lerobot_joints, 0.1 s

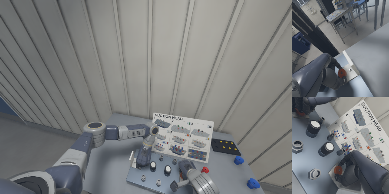R joints 87 25 -121 114 3 -70 19, 392 -124 97, 1 -14 -99, 94 35 -4, 13, tips 15 27 124, 16 66 125, 7 44 63, -10 41 56, -22 41 51. L joints 19 66 -99 65 94 -102 -129, 391 134 96, 0 14 -99, 100 -3 0, 13, tips 17 -27 124, 15 -66 125, 7 -45 62, -10 -42 56, -22 -42 51. Torso joints 735. Base. Camera 120 23 767, 82 21 -54, 25 -97 0
{"right_j1.pos": 87.2, "right_j2.pos": 24.6, "right_j3.pos": -121.3, "right_j4.pos": 114.4, "right_j5.pos": 2.6, "right_j6.pos": -69.7, "right_j7.pos": 19.4, "right_grip.pos": 14, "right_thumb_x.pos": 14.6, "right_thumb_y.pos": 27.0, "right_thumb_z.pos": 124.2, "right_index_x.pos": 16.3, "right_index_y.pos": 65.5, "right_index_z.pos": 125.3, "right_middle_x.pos": 6.8, "right_middle_y.pos": 44.4, "right_middle_z.pos": 62.7, "right_ring_x.pos": -9.8, "right_ring_y.pos": 41.4, "right_ring_z.pos": 56.3, "right_little_x.pos": -21.6, "right_little_y.pos": 41.3, "right_little_z.pos": 51.1, "left_j1.pos": 19.4, "left_j2.pos": 66.0, "left_j3.pos": -99.5, "left_j4.pos": 65.0, "left_j5.pos": 94.2, "left_j6.pos": -102.4, "left_j7.pos": -129.3, "left_grip.pos": 14, "left_thumb_x.pos": 17.0, "left_thumb_y.pos": -26.9, "left_thumb_z.pos": 124.0, "left_index_x.pos": 15.4, "left_index_y.pos": -65.6, "left_index_z.pos": 125.3, "left_middle_x.pos": 6.7, "left_middle_y.pos": -45.1, "left_middle_z.pos": 62.3, "left_ring_x.pos": -10.3, "left_ring_y.pos": -42.0, "left_ring_z.pos": 56.3, "left_little_x.pos": -21.8, "left_little_y.pos": -41.7, "left_little_z.pos": 51.0, "t1.pos": 734.5, "forward.pos": 0.0, "left.pos": 0.0, "turn_left.pos": 0.0}

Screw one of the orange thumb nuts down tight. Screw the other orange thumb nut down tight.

{"right_j1.pos": 86.5, "right_j2.pos": 24.1, "right_j3.pos": -121.2, "right_j4.pos": 114.3, "right_j5.pos": 2.0, "right_j6.pos": -70.7, "right_j7.pos": 19.3, "right_grip.pos": 0, "right_thumb_x.pos": 17.7, "right_thumb_y.pos": 44.3, "right_thumb_z.pos": 119.2, "right_index_x.pos": 17.9, "right_index_y.pos": 50.8, "right_index_z.pos": 121.0, "right_middle_x.pos": 6.8, "right_middle_y.pos": 44.2, "right_middle_z.pos": 62.6, "right_ring_x.pos": -9.8, "right_ring_y.pos": 42.8, "right_ring_z.pos": 55.7, "right_little_x.pos": -21.1, "right_little_y.pos": 41.1, "right_little_z.pos": 51.2, "left_j1.pos": 16.5, "left_j2.pos": 66.7, "left_j3.pos": -101.1, "left_j4.pos": 64.3, "left_j5.pos": 93.2, "left_j6.pos": -104.6, "left_j7.pos": -135.8, "left_grip.pos": 0, "left_thumb_x.pos": 16.1, "left_thumb_y.pos": -42.8, "left_thumb_z.pos": 119.7, "left_index_x.pos": 18.0, "left_index_y.pos": -49.8, "left_index_z.pos": 120.1, "left_middle_x.pos": 6.8, "left_middle_y.pos": -45.1, "left_middle_z.pos": 62.2, "left_ring_x.pos": -10.2, "left_ring_y.pos": -43.5, "left_ring_z.pos": 55.6, "left_little_x.pos": -21.1, "left_little_y.pos": -40.9, "left_little_z.pos": 51.5, "t1.pos": 734.9, "forward.pos": 0.0, "left.pos": 0.0, "turn_left.pos": 0.0}
